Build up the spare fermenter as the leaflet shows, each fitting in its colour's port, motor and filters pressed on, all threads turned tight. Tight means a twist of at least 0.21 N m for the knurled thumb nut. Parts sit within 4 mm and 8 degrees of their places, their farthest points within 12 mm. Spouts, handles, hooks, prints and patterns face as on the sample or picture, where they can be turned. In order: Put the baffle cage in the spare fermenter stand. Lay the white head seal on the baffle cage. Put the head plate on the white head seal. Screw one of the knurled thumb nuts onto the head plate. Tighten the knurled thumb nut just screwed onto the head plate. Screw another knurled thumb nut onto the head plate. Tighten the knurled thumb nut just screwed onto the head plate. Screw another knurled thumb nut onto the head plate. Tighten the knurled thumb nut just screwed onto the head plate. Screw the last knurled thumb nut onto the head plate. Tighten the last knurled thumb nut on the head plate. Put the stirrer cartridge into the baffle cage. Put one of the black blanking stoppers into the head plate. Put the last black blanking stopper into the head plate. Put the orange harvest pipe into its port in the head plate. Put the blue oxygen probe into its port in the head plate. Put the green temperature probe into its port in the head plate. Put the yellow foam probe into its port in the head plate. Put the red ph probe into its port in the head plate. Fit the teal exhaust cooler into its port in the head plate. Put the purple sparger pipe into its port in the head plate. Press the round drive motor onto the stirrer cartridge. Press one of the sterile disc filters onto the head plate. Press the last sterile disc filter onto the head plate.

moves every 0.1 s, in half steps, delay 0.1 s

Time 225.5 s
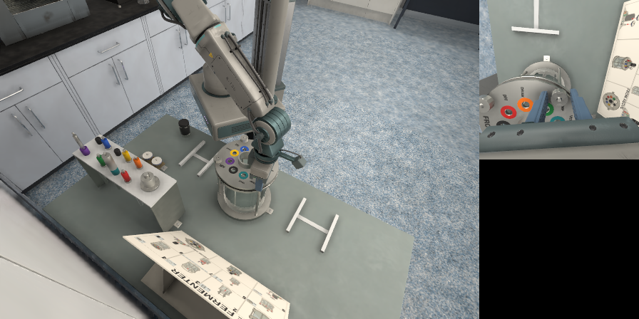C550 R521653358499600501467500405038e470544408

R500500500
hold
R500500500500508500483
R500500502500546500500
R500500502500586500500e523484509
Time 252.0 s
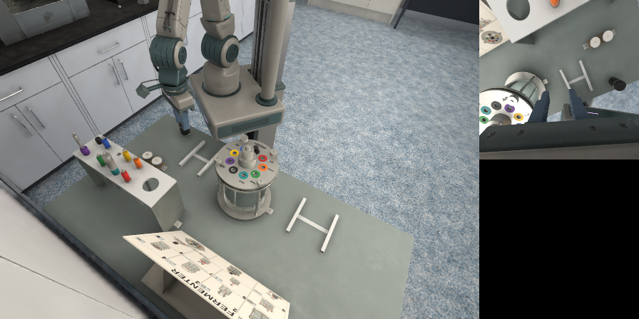C550 R457632399501600501440500580033e477514461

R392496514
R392496514
R392496516
R392496514
R392496514
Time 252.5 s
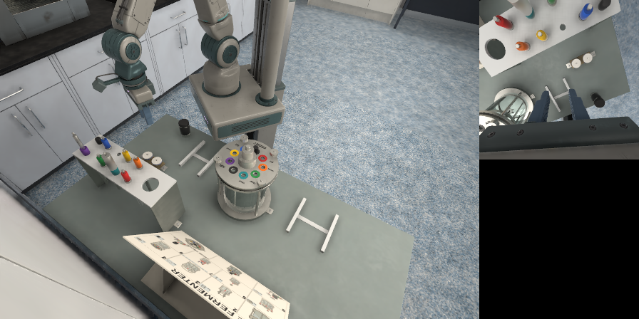C550 R429631403501600501440500580033e468516459

R392496514
R390496512
R391498506500498500500
R392504492
R400514479
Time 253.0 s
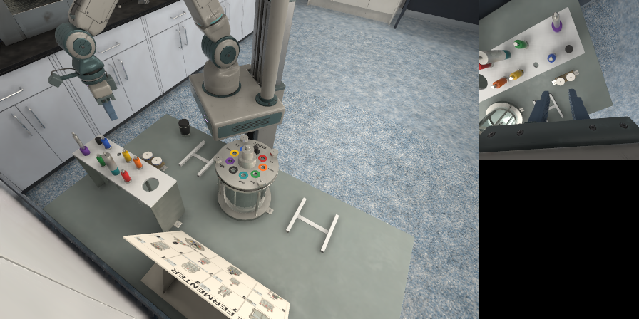C550 R400630406501600501440500580033e454521455

R418542475
R440570477500500502500
R469590487
R490596495
R502582500
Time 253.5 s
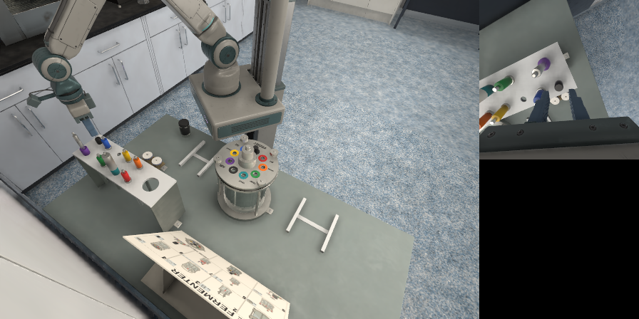C550 R384646401501600501439500579033e437532447

R502558500
R502530500
hold
hold
hold
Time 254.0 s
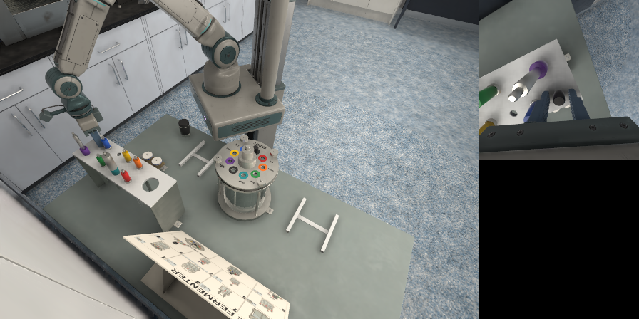C550 R384656401501600501439500580033e431537443

R500500500500500500468
hold
hold
hold
R500494500
R500470500
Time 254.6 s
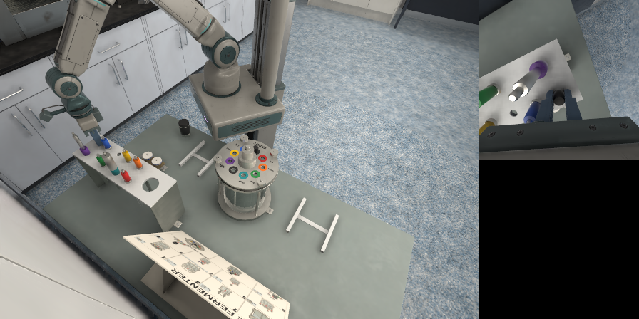C550 R384656401500600501439500580018e431537443

R500442500
R502412500
R510400499
R541416488
R577446480
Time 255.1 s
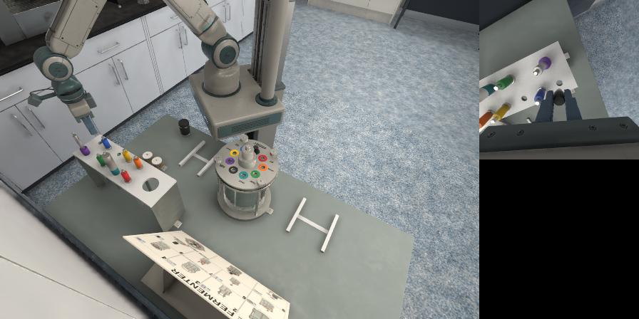C550 R385640401500600500439500580018e439530448

R602476473
R610496472
R612506472
R612506472
R612504470500502500500
